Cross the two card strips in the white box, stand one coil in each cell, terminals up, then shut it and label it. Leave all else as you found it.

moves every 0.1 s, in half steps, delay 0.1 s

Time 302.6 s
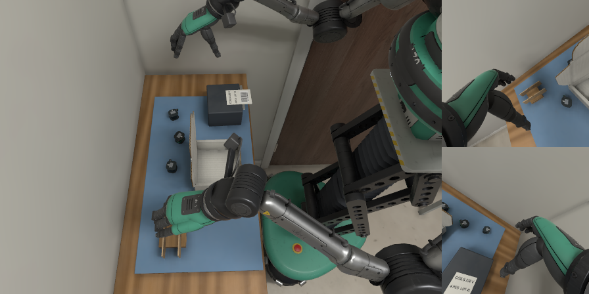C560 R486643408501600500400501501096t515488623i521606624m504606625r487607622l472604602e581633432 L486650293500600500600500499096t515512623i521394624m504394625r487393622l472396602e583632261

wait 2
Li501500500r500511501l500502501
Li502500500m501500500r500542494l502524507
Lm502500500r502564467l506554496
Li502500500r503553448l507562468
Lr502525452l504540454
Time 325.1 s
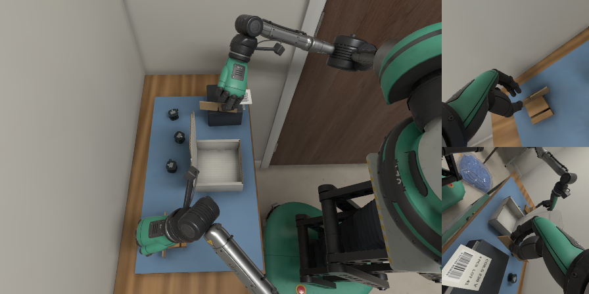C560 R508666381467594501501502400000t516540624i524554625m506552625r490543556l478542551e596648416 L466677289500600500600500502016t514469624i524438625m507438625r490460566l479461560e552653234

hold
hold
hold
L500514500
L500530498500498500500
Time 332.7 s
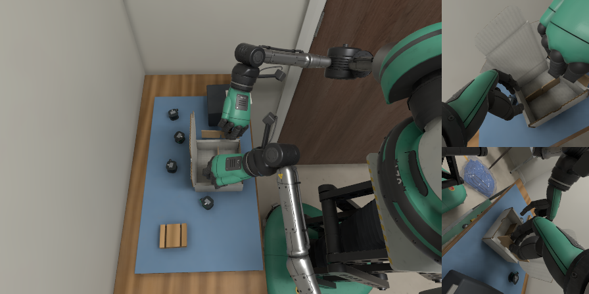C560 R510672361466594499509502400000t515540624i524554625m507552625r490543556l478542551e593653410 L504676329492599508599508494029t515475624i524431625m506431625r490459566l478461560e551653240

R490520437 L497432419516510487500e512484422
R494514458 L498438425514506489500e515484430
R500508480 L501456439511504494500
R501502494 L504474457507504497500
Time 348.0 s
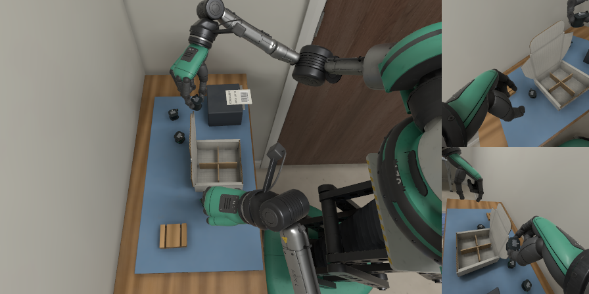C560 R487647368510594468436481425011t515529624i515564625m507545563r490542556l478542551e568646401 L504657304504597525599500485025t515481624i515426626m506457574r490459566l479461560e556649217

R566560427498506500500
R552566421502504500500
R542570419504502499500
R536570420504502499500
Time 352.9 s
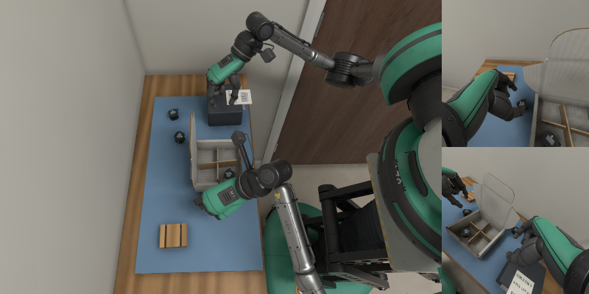C560 R505659379505596473404498473021t515522624i516572625m507543574r490540566l479539559e596656408 L495676315476591533581500558024t515480624i515426626m506457574r490459566l479461560e560661240

R497492519 L498520502502494502500
hold
R500500500 L500500498
hold
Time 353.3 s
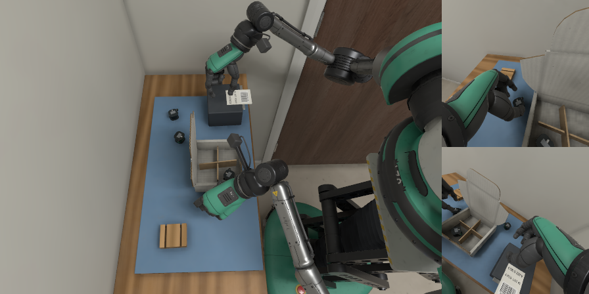C560 R504657385505597474402500480021t515522624i516572625m507543574r490540566l479539559e596654410 L494681316473590533578500563024t515480624i515426626m506457574r490459566l479461560e561662242

hold
hold
L502514498498500498500
L501530496
L499542496
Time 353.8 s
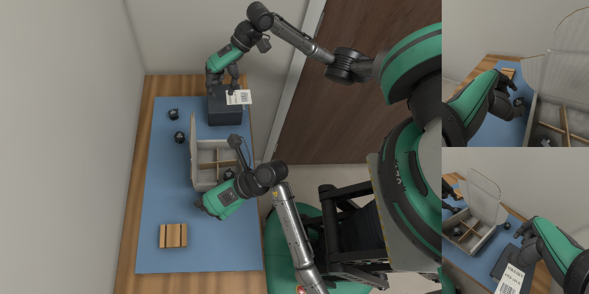C560 R504657385505597475402500480021t515522624i516572625m507543574r490540566l479539559e596654410 L494682316473591533578500563024t515480624i515426626m506457574r490459566l479461560e561662241

L499542496
L500536498e507502493
L500526500
L500514500
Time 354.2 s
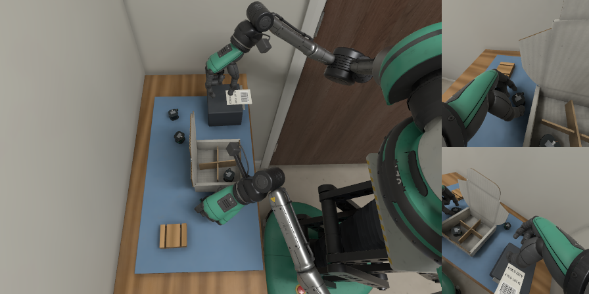C560 R504657385505597475402500480021t515522624i516572625m507543574r490540566l479539559e596654410 L494690315474591533578500563024t515480624i515426626m506457574r490459566l479461560e564664240

hold
hold
Lt500497500i500504500
Lt500495500i500506500
Li500506500
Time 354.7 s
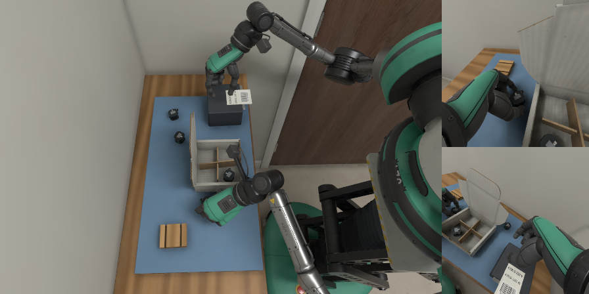C560 R504657385505597475402500480021t515522624i516572625m507543574r490540566l479539559e596654410 L494692315474591533578500563024t515480624i515426626m506457574r490459566l479461560e564664240

Lt500495500i500507500
Lt500496500i500507500
Lt500496500i500507500
Lt500499500i500503499
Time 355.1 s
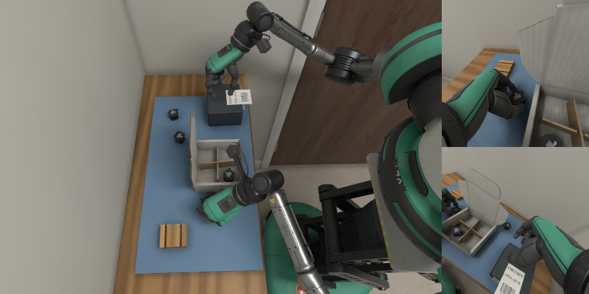C560 R504657385505597475402500480021t515522624i516572625m507543574r490540566l479539559e596654410 L494692315474591533578500563014t515475625i515434626m506457574r490459566l479461560e564664240

Lt500495499i500506498r500500499l500500499
Lt501490498i501510497m500500497r500500497l500500498
Lt501487497i501512497l501500497
Lm500500497r500500497
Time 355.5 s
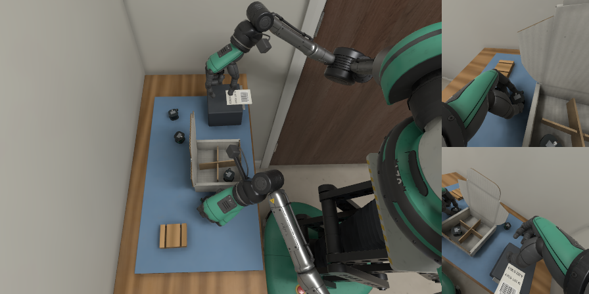C560 R504657385505597475402500480021t515522624i516572625m507543574r490540566l479539559e596654410 L494692315474591533578500563013t515474625i515436625m506456574r490459566l479461559e564664240

Lt501488497i502511497m500500497r500500497l501499497
Lm500500497
Lm500500497r500500497l500500498
Lm500500497r500500497l500500498
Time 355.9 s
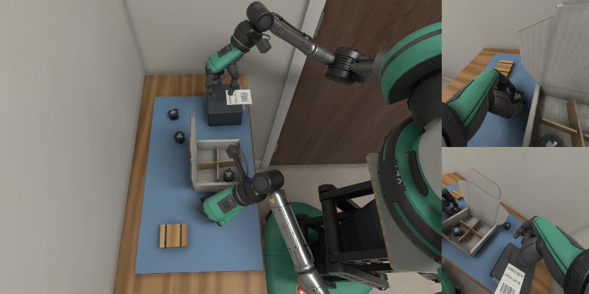C560 R504657385505597475402500480021t515522624i516572625m507543574r490540566l479539559e596654410 L494692315474591533578500563010t515472624i516438625m506456570r490459561l479460555e564664240

L500494500
L500476502m500500497r500499497l500499498
L501454506
L504434520500498498500m500500497l500499498
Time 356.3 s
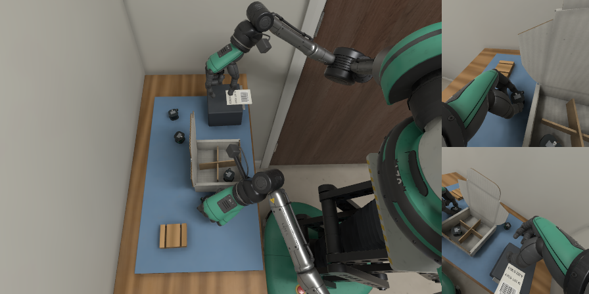C560 R504657385505597475402500480021t515522624i516572625m507543574r490540566l479539559e596654410 L494690315474591533577500563010t515472624i516438626m506456567r490459559l479460553e564664240

L507424537499494496500
L508432566499490496500m500499498r499499499l500499499e466476578
L508454588499486496500e467470598
L501478602500484500500e464454600
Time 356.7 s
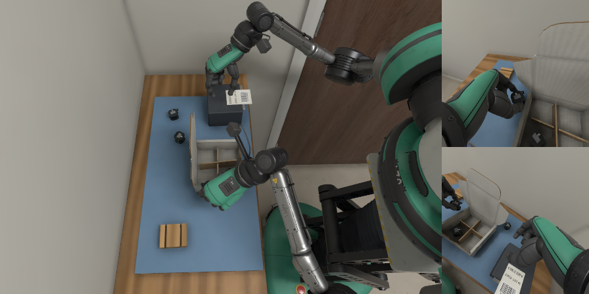C560 R504657384505597475402500480021t515522624i516572625m507543574r490540566l479539559e596654410 L495678321474591532576499565010t515472624i516437626m506456564r490459557l479459551e559661250

L493494605499484504500e460438593
L485500596499486506500e463432584
L485504584501490504500e475436576
L487510563502494502500e486450556
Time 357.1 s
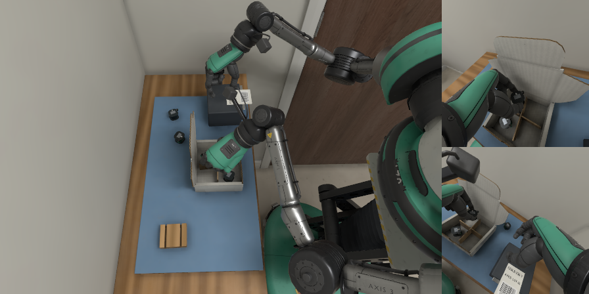C560 R504657385505597475402500480021t515522624i516572625m507543574r490540566l479539559e596654410 L494674343469591527567500574011t515472624i516438626m506455563r490458557l478459551e551649270

L491512540e492464534
L495512517e495484515
hold
hold
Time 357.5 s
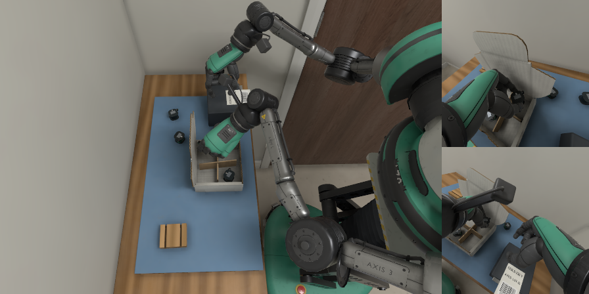C560 R504657385505597475402500480021t515522624i516572625m507543574r490540566l479539559e596654410 L492676353468591527565501576011t515472624i516438626m506455563r490458557l478459551e549641278

hold
L502520500500498500500t502488497r500499499e498500498
L502542500e497498496
L500556498e497498496
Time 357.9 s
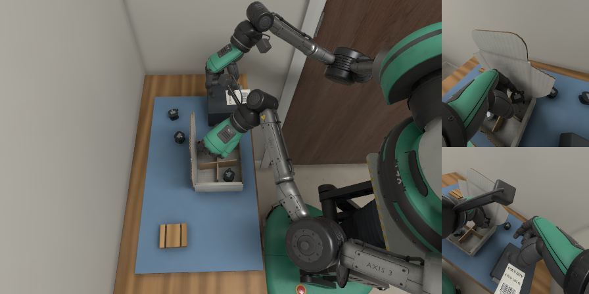C560 R504657385505597475402500480021t515522624i516572625m507543574r490540566l479539559e596654410 L492676353468591527565500576011t515472624i516438626m506455563r490458557l478459551e549641278

L500554498e497498496
L501544496e497500494
L503530493e497500493
L503514493
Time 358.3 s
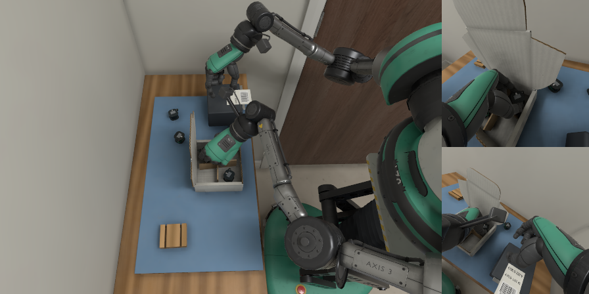C560 R504657385505597475402500480021t515522624i516572625m507543574r490540566l479539559e596655410 L492688352467591527564500577011t515472624i516437626m506455563r490457556l478459551e549641278

L501504496
hold
hold
Lt502492498i501508498
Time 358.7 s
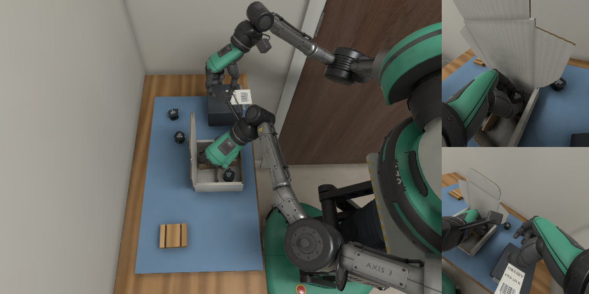C560 R504657385505597475402500480021t515522624i516572625m507543574r490540566l479539559e596654410 L492690351467591527564500577011t515472624i516437626m506455563r490457556l478459551e548641277

Lt500497499i500503499
Lt500501500i500499500
Lt500501500i500499500
Lt500502500i500498500
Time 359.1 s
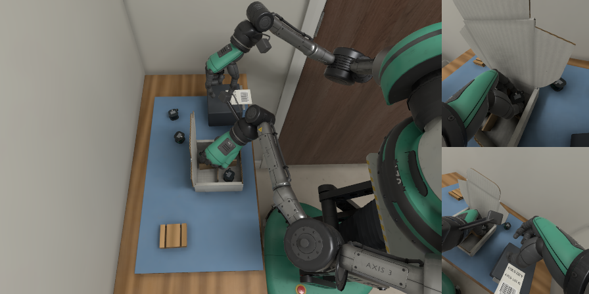C560 R504657385505597475402500480021t515522624i516572625m507543574r490540566l479539559e596654410 L492690351467591527564500577013t515473624i515436626m506455563r490457556l478459551e548641277

Lt500502500i500498500
Lt500505500i500493500m500500502r500501501l500501501
Lt500506500i500492500m500499504r500503503l501502503
Lt500504500i500494499m500500506r500502506l500502505
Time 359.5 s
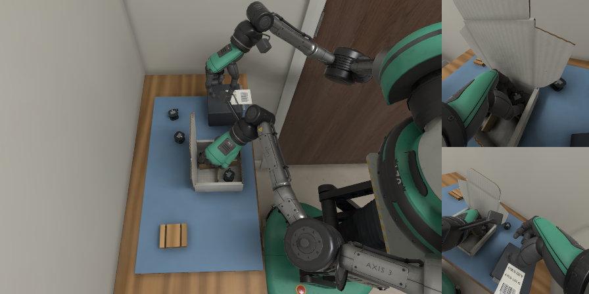C560 R504657385505597475402500480021t515522624i516572625m507543574r490540566l479539559e596654410 L492690351467591527564500577019t515477624i515431626m506455564r490458557l478459552e548641277

Lt501500500i499499500m500500506
R498500500500502500500t500498500i500501500 L500496500t500498500m500501505r500500503l500500502
R492504501500508500500 L500476500i500501500m500501505r500500502l501500502e489484496
R484508503500518498500 L500454500m500500502r500500502e478468492
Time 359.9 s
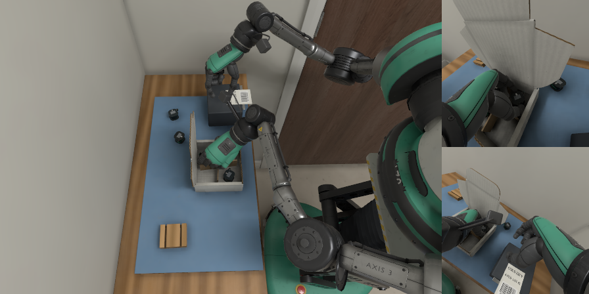C560 R503657385505597474402500481022t515521624i516572625m507543574r490540566l479539559e596654410 L492690352467591527564500577022t515478624i515428626m506456571r490460562l478461556e548641277

R474512505499526496500 L503436493500504500500m500500502r500500502e466454482
R467514508497534496500 L508432486498510498500m500500502r500500502l500500502e459448467
R463516509497538496500 L517446470495520497500m500500501r500500502e457454443
R461518507497538496500 L526466454495530497500m500500501r500500502l500500502e465474419
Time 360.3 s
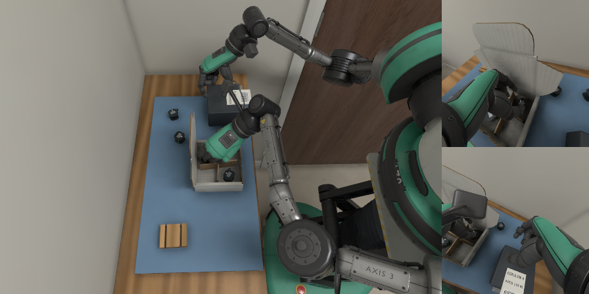C560 R498660386502596472400502501023t515520624i516573625m507543574r490540566l479539559e594655408 L493677350469591528567501574021t515478624i515428625m506456574r490460564l478461558e542633273

R461518507497538496500 L531482445493538497500
R463516507497540496500 L532492443493540495500
R463518509499540494500 L532496441493538495500
R461518509499540496500 L529494438493538497500
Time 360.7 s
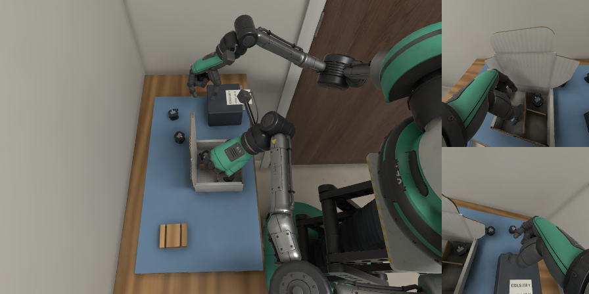C560 R491664388498596471403506525023t515520624i516573625m507543574r490540566l479539559e589656405 L499674341477592530582502557021t515478624i515428625m506456574r490460566l478461560e536629256

R461518509497538496500 L524486432493538497500
R463518509497538496500 L520478423493538497500
R463518509497540494500 L518466413493538497500
R463518507499540494500 L519462405493538497500
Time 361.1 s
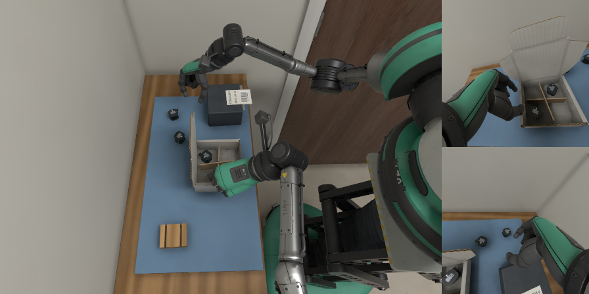C560 R482667390493595470414509550023t515520624i516573625m507543574r490540566l479539559e583657401 L504671327487594531595502532021t515478624i515428625m506456574r490460566l478461560e536627234

R463518507499538496500 L518462403493538497500
R463518507499538496500 L518466403493538497500
R463520509497540496500 L520472409493536497500e565458390
R463522509497538496500 L519478419493534497500
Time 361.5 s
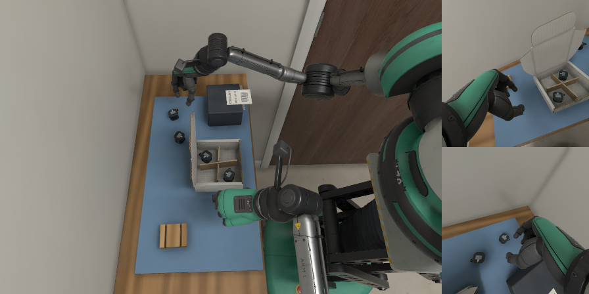C560 R473672392488595472434514574023t515520624i516573625m507543574r490540566l479539559e575656395 L509663304498596529600501502021t515478624i515428625m506456574r490460566l478461560e545620209

R465526509497536496500 L515484438495526497500
R467528506499532496500 L511490459497518496500
R474532505499526496500 L505494481498508498500
R484530503500516498500 L501498494
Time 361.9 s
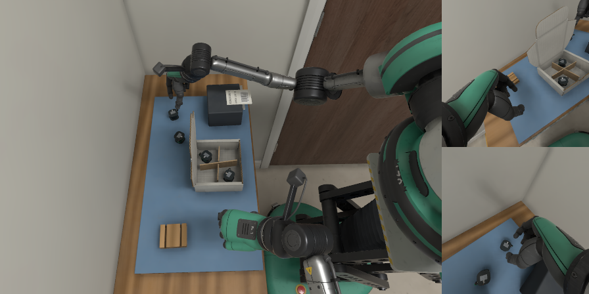C560 R467677393484595473453516587023t515520624i516573625m507543574r490540566l479539559e567654389 L512660293504596526599500486021t515478624i515428625m506456574r490460566l478461560e557614194

R494520503500508500500
hold
hold
hold
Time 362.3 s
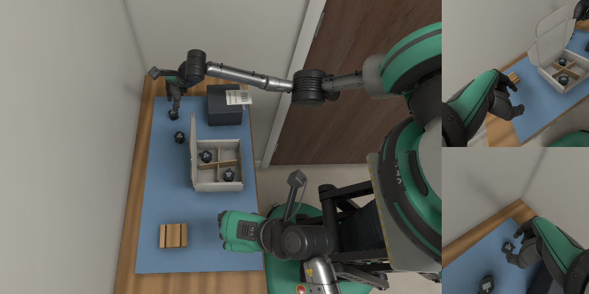C560 R465681394483595475460517590023t515520624i516573625m507543574r490540566l479539559e566654387 L512660293504597526599500486021t515478624i515428625m506456574r490460566l478461560e557614193

R499514496
R499532494
R499542496
R500542498
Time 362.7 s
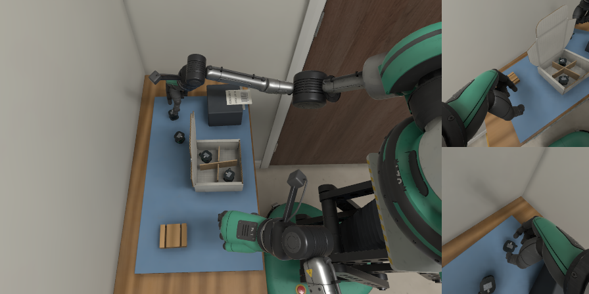C560 R465685393483595475460517590023t515520624i516573625m507543574r490540566l479539559e566655386 L512660292504597526599500486021t515478624i515428625m506456574r490460566l478461560e557614193

R500536498
R500528500
R500514500
hold
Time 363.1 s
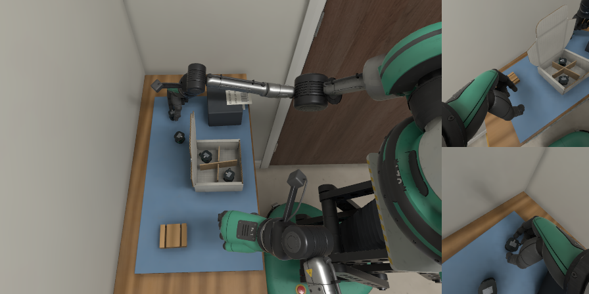C560 R465692393483595475460517590023t515520624i516573625m507543574r490540566l479539559e567656385 L512660292504597526599500486021t515478624i515428625m506456574r490460566l478461560e557614193

hold
Rt500502500i500498500
Rt500504500i500496500
hold
Rt500504500i500496500
Rt500503500i500496500
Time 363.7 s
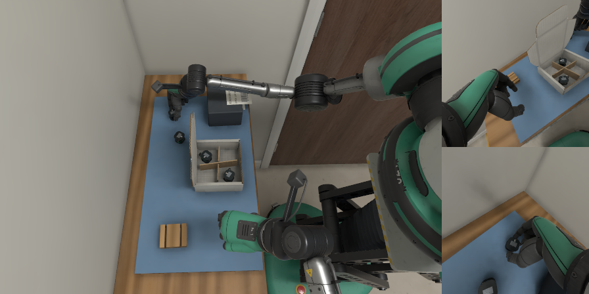C560 R464692393483595475460517590019t515523624i516570625m507543574r490540566l479539559e567657385 L512660292504597526599500486021t515478624i515428625m506456574r490460566l478461560e557614193

Rt500503500i500496500
Rt500503500i500496500
Rt500503500i500495500
Ri500497499
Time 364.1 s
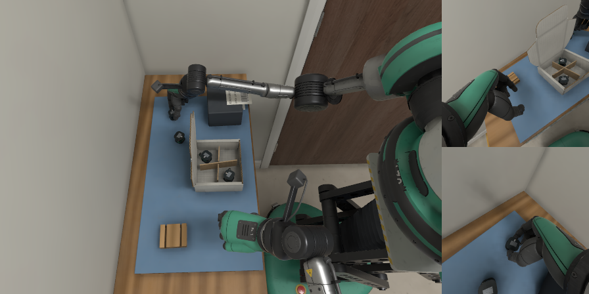C560 R464692393483595475460517590015t515526624i516567625m507543574r490540566l479539559e567657385 L512660292504597526599500486021t515478624i515428625m506456574r490460566l478461560e557614193

Rt500507499i500493498m500500498r500500498l500500498
Rt501511497i501490496m500500497r500500497l501500497
Ri501491497m500500497
Rt501510497i502490497m500500497r500500497l501501497
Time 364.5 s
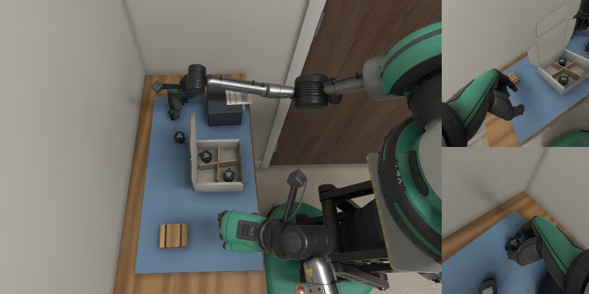C560 R464692393483595475460517590011t515528624i515564625m507544572r491540564l479539558e567657385 L512660293504597526599500486021t515478624i515428625m506456574r490460566l478461560e557614193

Rm500500497r499500497
Rm500500497l500500498
R502496500i501490498m500500497r500500497l500500498
R507476497498498500500
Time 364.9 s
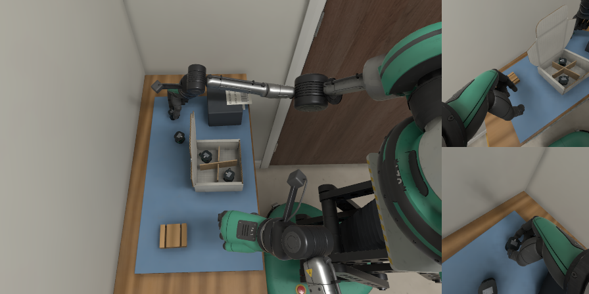C560 R464692393483595475460517590010t515529623i516564625m507544569r490540561l479540555e567657385 L512660292504597526599500486021t515478624i515428625m506456574r490460566l478461560e557614193

R517454491t500509498m500500497r500501497l500501498
R538440475500496500500
R563444458500494500500m500500497r500501498l500501498
R581458442500492502500
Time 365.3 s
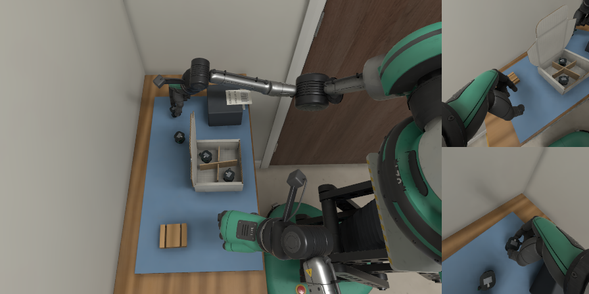C560 R468685390483595474458517589010t515529624i515563625m507544565r490541558l479540553e569657386 L512660293504597526599500486021t515478624i515428625m506456574r490460566l478461560e557614193

R587474433498492500500
R586484425496488499500m500501499r499501499l500501499
R581488420492486500500e548528497
R569488410490484500500e535522489
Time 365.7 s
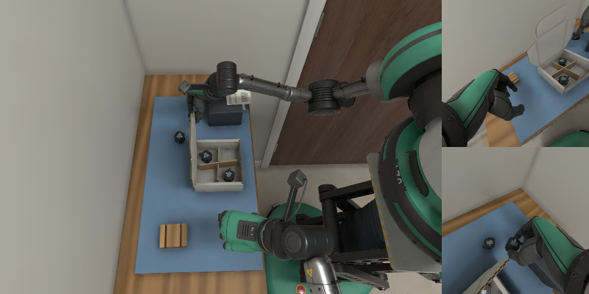C560 R485678377483595472453517586010t515529624i515563625m507544563r490541557l478541551e580664386 L512660292504597526599500486021t515478624i515428625m506456574r490460566l478461560e557614193

R553486401491482498500
R533484392495482497500
R516488387499482496500
R502492390504482497500
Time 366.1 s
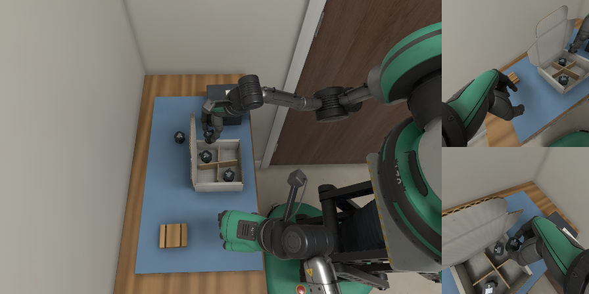C560 R496675357487593466443522580010t515529624i515563625m507545563r490542556l478542551e585668382 L512660293504597526599500486021t515478624i515428625m506456574r490460566l478461560e557614193

R495498399508484499500
R496508423508488500500
R497512452506492501500
R498510478
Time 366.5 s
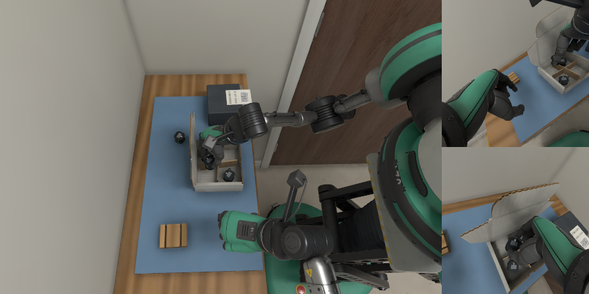C560 R496675337492595469435519574010t515529624i515563625m507545563r490542556l478542551e578668374 L512660292504597526599500486021t515478624i515428625m506456574r490460566l478461560e557614193

hold
hold
hold
R500520502
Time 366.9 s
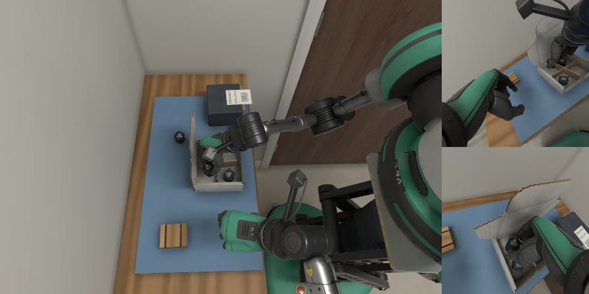C560 R496676334492595470434518573010t515529624i515563625m507545563r490542556l478542551e578668373 L512660293504597526599500486021t515478624i515428625m506456574r490460566l478461560e557614193

R501542504e519506513
R501556504
R501556504
R500548502
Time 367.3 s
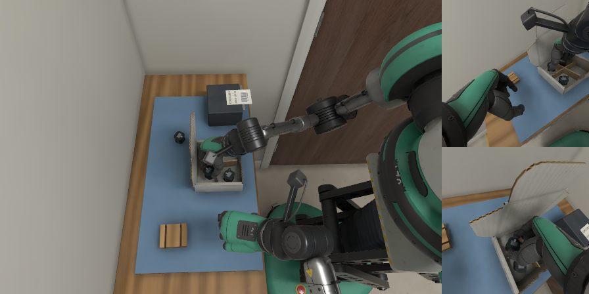C560 R496683335492595470434518573010t515529624i515563625m507545563r490542556l478542551e581669374 L512660292504597526599500486021t515478624i515428625m506456574r490460566l478461560e557614193

R500534500
R500518500
hold
hold
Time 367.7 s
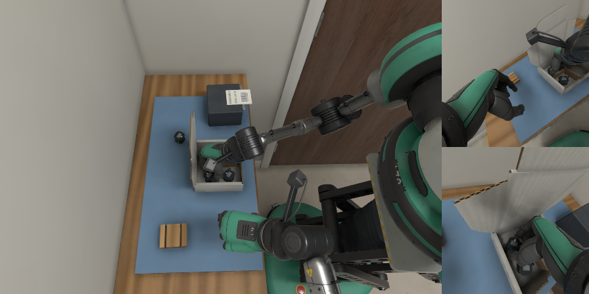C560 R496691335492595470434518573010t515529624i515563625m507545563r490542556l478542551e584670375 L512660292504597526599500486021t515478624i515428625m506456574r490460566l478461560e557614193

Rt502507499i501493498r500501500
Rt500502499i500498499
Rt500499500i500501500r500499500
Ri500501500r500499500
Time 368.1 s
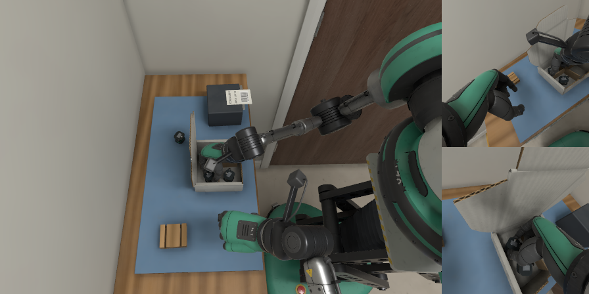C560 R496691335492595470434517573011t515528624i515563625m507545563r490543556l478542551e584670375 L512660292504597526599500486021t515478624i515428625m506456574r490460566l478461560e557614193

Rt500498500i500502500
Rt500498500i500503500
Rt500496500i500504500
Ri500504500
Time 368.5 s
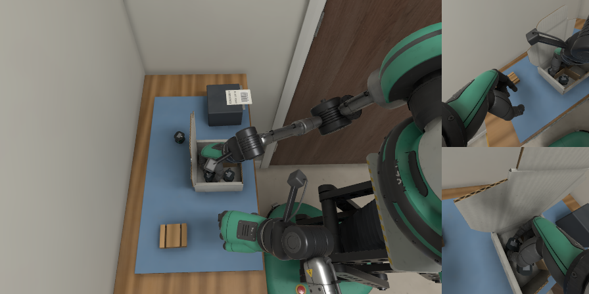C560 R496691335492595470434517573015t515525624i515566625m507545563r490542556l478542551e584670375 L512660292504597526599500486021t515478624i515428625m506456574r490460566l478461560e557614193

Rt500498500
Ri500501500
R500496500t500501500
R502476500i500501500m500500501r500500501l500500501
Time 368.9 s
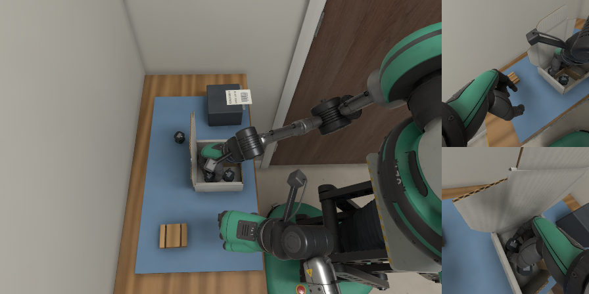C560 R496691335492595470434518573019t515523624i515569625m507545563r490542556l478542551e584670375 L512660293504597526599500486021t515478624i515428625m506456574r490460566l478461560e557614193

R502454500t500498500i500504500m500499504r500500503l500499503
R503436506500498500500t500495500i500505500m500498507r500499504
R507434517500492500500i500505500m500498507r500497504l501498505
R520450543500480502500m499500506r500499505l500500503e508490545
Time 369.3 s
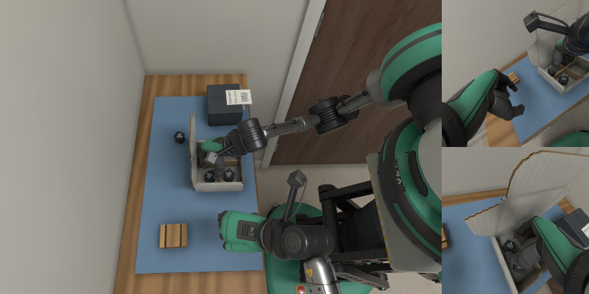C560 R496683335492595470434518573021t515522624i515572625m507544566r490541559l478541553e582669374 L512660292504597526599500486021t515478624i515428625m506456574r490460566l478461560e557614193

R531472567501470506500m499501505r500500504l500500503
R535490581503464506500r500501503l501499504
R531502580503462506500r500500502
R525508577501462506500r500500502
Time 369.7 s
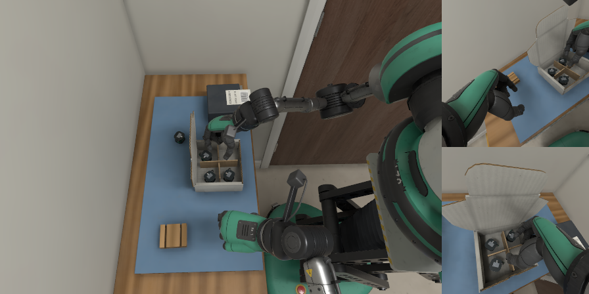C560 R503676349496595470419514556026t515519624i515575625m506544574r490540564l478540558e588668386 L512660293504597526599500486021t515478624i515428625m506456574r490460566l478461560e557614193

R516510574501464506500
R501510573503464506500
R484510568503464507500
R458506559503464507500
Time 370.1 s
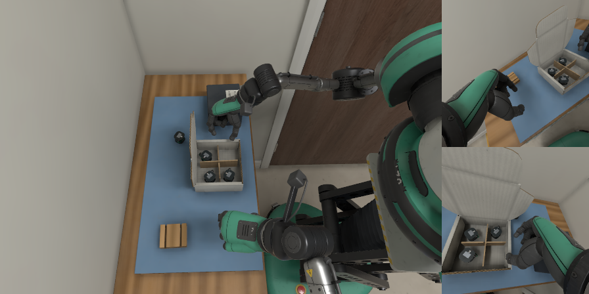C560 R505678363500595470407511536026t515519624i515575625m506544574r490540566l479539559e600663400 L512660292504597526599500486021t515478624i515428625m506456574r490460566l478461560e557614193

R437502546505464507500
R422498531507464507500
R421496515507464507500
R429494503507464507500
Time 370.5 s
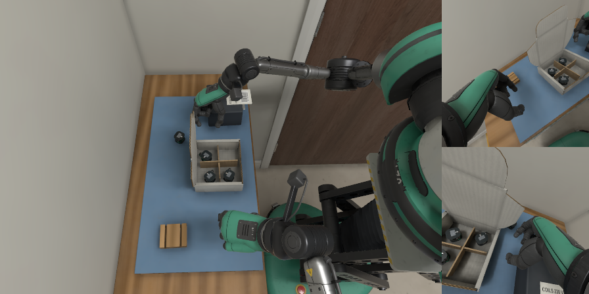C560 R492679373503597474400505508026t515519624i515575625m506544574r490540566l479539560e595658405 L512660293504597526599500486021t515478624i515428625m506456574r490460566l478461560e557614193

R442492497507464507500
R454494494507464507500
R462494493507462505500
R468496492507462505500
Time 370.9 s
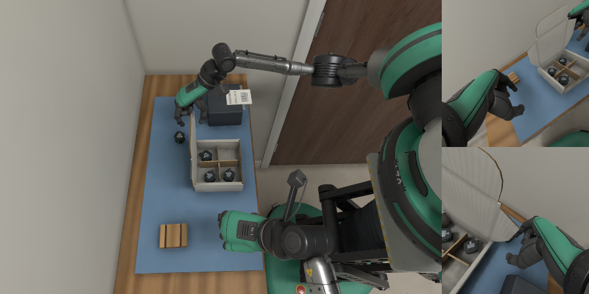C560 R481678373505598480402501481026t515519624i515575625m506544574r490540566l479539560e582654404 L512660293504597526599500486021t515478624i515428625m506456574r490460566l478461560e557614193

R472496493505464505500
R478498492505464505500
R480500493507464505500
R482502493507464505500
